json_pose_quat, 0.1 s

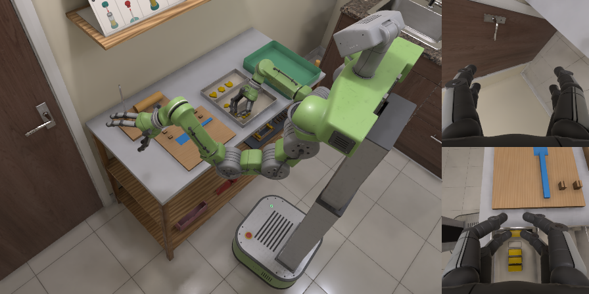R 487 -86 925, 8 61 -79, 99 -12 0, 25, tips 18 -20 146, 18 20 147, -18 16 148, -18 -15 148. L 591 493 1218, 66 38 -65, -58 -29 -76, 126, tips 18 74 147, 18 -74 147, -18 -74 147, -18 74 147. Base. Camera -69 919 2190, 31 -50 -81, -78 -62 8
{"right": {"position": [0.487, -0.086, 0.925], "rotation": [0.216, -0.708, -0.626, -0.246], "gripper": 0.025, "thumb": [0.018, -0.020, 0.146], "index": [0.018, 0.020, 0.147], "middle": [-0.018, 0.016, 0.148], "ring": [-0.018, -0.015, 0.148]}, "left": {"position": [0.591, 0.493, 1.218], "rotation": [0.369, -0.777, 0.468, -0.203], "gripper": 0.126, "thumb": [0.018, 0.074, 0.147], "index": [0.018, -0.074, 0.147], "middle": [-0.018, -0.074, 0.147], "ring": [-0.018, 0.074, 0.147]}, "base": [0.000, 0.000, 0.000]}

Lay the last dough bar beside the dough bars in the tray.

{"right": {"position": [0.482, -0.104, 0.908], "rotation": [0.217, -0.705, -0.629, -0.244], "gripper": 0.024, "middle": [-0.018, 0.010, 0.146], "ring": [-0.018, -0.010, 0.146]}}
